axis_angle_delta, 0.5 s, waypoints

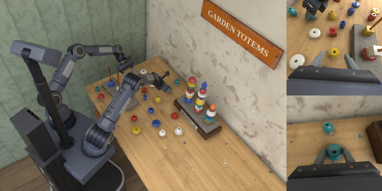R 744 -185 21, 59 -21 -78, -34 -94 0, 54. L 628 61 62, -8 -63 -77, -99 13 0, 68. Base. Camera -353 -837 1428, 50 40 -76, 62 -78 0

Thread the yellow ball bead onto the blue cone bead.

right position: -6.6 2.9 7.4; rotation: 0.28 0.67 -0.69 3.8; gripper: 4.4
left position: 0.0 0.0 0.0
base: 0.0 0.0 0.0
